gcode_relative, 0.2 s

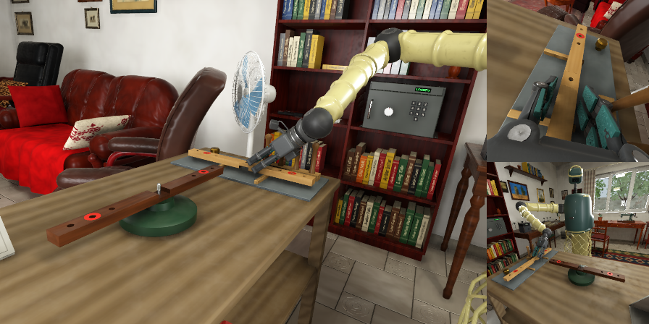R 792 -54 829, 74 4 -67, 5 -100 -1, 48. Base. Camera 349 792 1124, 49 -82 -30, -85 -53 7

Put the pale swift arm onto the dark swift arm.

G91 G1 X0.7 Y0.2 Z-6.0
